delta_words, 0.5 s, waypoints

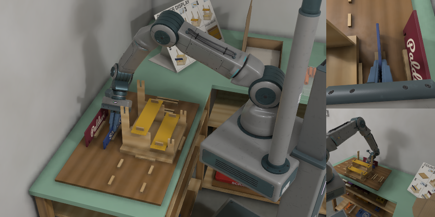R -192 1121 1342, -15 85 -51, -96 0 29, 5. Base. Camera 1170, 0 61 80, 100 -1 0

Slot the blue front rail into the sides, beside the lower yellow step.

R right 27 up 183 away 8 tipaway 0 close 5 B500500500
